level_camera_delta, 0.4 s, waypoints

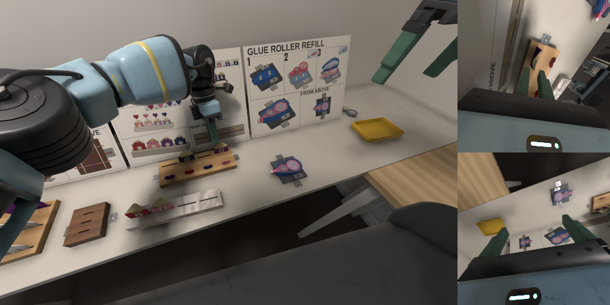R 327 121 287, 0 100 0, -97 0 -23, 110. L -48 346 339, 15 94 -31, 40 -34 -85, 17. Base. Camera 1223, 0 77 63, 100 0 0

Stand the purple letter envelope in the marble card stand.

L505536489500500500500
